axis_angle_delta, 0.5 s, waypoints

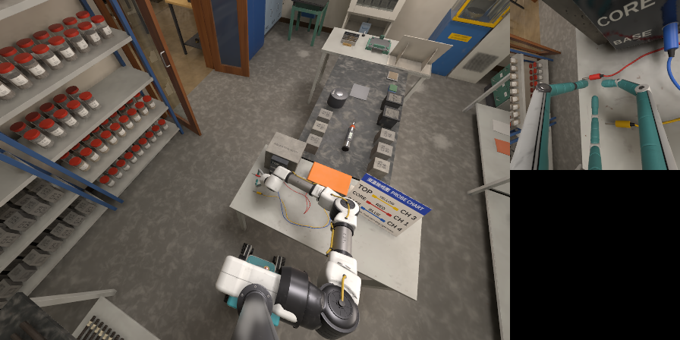R 590 179 62, 43 41 -81, -59 -55 -59, 32, tips 0 -22 199, 19 11 199, -19 11 200. Base. Camera 40 17 1194, 46 16 -87, 33 -94 0

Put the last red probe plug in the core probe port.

position: 3.2 2.2 -2.4; rotation: 0.03 0.00 1.00 9.2; gripper: 3.2; thumb: 0.0 0.0 0.0; index: 0.0 0.0 0.0; middle: 0.0 0.0 0.0
base: 0.0 0.0 0.0
